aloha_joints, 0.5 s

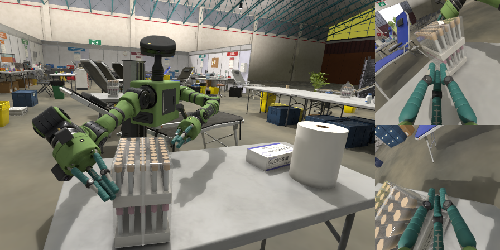R joints -3 65 60 63 -103 75 -44, 396 -754 158, 86 -13 -49, -16 -99 0, 13. L joints 84 -20 -95 69 58 -5 -146, 386 -418 166, 5 -98 -17, -99 -7 10, 12. Torso joints 546. Camera 691 -1058 412, -38 89 -25, 91 40 5
[1.466, -0.348, -1.666, 1.204, 1.007, -0.091, -2.542, 0.12, -0.044, 1.131, 1.056, 1.091, -1.801, 1.309, -0.761, 0.12, 0.546]

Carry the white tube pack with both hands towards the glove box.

[1.459, -0.346, -1.660, 1.208, 1.000, -0.097, -2.544, 0.12, -0.119, 1.012, 1.124, 1.371, -1.859, 1.347, -0.603, 0.12, 0.546]
